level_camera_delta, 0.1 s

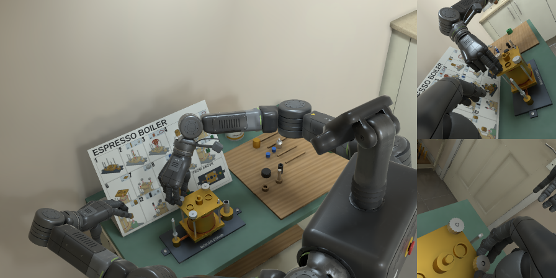R -149 1125 1012, -2 100 -3, -51 -3 -86, 16, tips 14 31 124, 24 63 126, 6 62 125, -10 41 62, -21 39 56. L -319 1072 857, 19 96 21, -61 28 -74, 96, tips 15 12 123, 21 -106 124, 4 -106 125, -13 -107 122, -28 -104 102. Base. Camera 1281, -4 66 75, 100 6 0

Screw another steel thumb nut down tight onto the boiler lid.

R500499500500544501485t503518494i498489496m500493497r500500497l501501498 L500500500 B500500500
